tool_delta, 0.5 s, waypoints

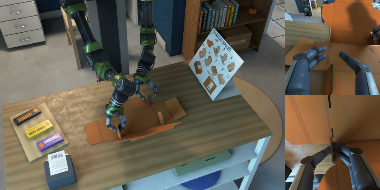R -146 1184 981, 6 98 -18, 94 0 35, 0, tips 0 -7 144, 12 6 146, -12 6 146. L 12 1159 1174, 32 41 -85, -94 0 -35, 33, tips 0 25 146, 12 -24 146, -12 -24 147. Base. Camera 1241, -1 70 72, 100 2 0

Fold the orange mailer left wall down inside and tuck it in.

R501500503500500500500t500524485i500478488m500479488 L465499444500504500501t500500500i500500500m500500500 B500500500
